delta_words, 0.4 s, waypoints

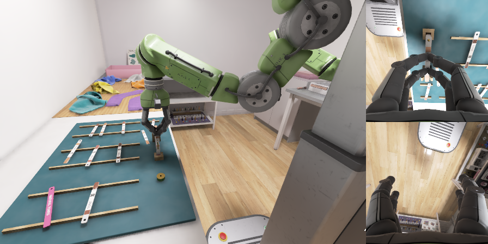R 386 234 738, 0 100 0, -89 0 -46, 126, tips 18 -74 147, 18 74 147, -18 74 147, -18 -74 147. L -86 280 509, 0 100 0, -98 0 -22, 0, tips 18 7 145, 18 -6 145, -18 -6 146, -18 9 146. Base. Camera 370, 1 44 90, 100 -2 0

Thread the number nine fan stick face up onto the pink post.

R right 0 L down 25t500491496i500514493m500515492r500483492 B500500500
